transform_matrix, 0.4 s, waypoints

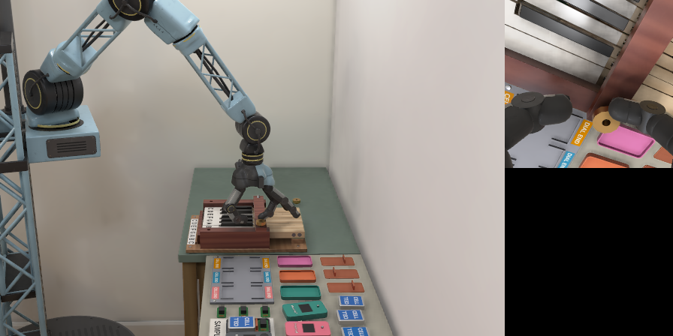R 558 -383 88, 0 0 -100, 100 7 0, 32, tips 0 -27 157, 30 124 157, 0 28 160, -30 124 157. Camera 4 -2009 833, 30 90 -32, 95 -32 0
matrix: -0.072 0.997 0.000 0.558 0.997 0.072 -0.002 -0.383 -0.002 0.000 -1.000 0.088; gripper: 0.032; thumb: 0.000 -0.027 0.157; index: 0.030 0.124 0.157; middle: 0.000 0.028 0.160; ring: -0.030 0.124 0.157

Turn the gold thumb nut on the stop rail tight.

matrix: -0.134 0.991 -0.001 0.562 0.991 0.134 -0.001 -0.411 -0.001 -0.001 -1.000 0.087; gripper: 0.023; thumb: 0.000 -0.029 0.158; middle: 0.000 0.025 0.160
